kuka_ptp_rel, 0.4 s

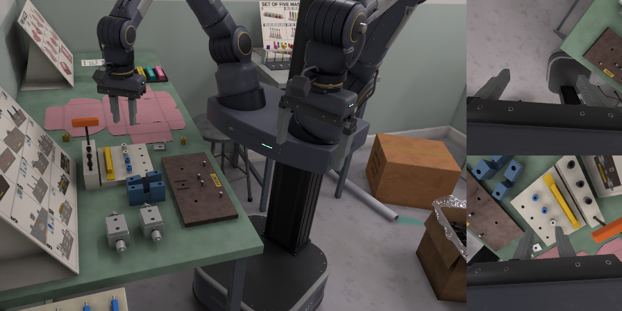R joints -2 30 3 100 -26 55 -10, 468 -203 162, 0 1 -100, 51 -86 -1, 35. L joints 4 12 -1 93 -21 74 0, 433 317 287, 0 0 -100, 0 -100 0, 110. Torso joints 537. Base. Camera 993 593 633, -67 -53 -52, -66 75 7

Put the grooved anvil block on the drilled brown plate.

R: PTP_REL {A1 12.34, A2 1.73, A3 -1.38, A4 -11.10, A5 2.29, A6 3.81, A7 -17.35}
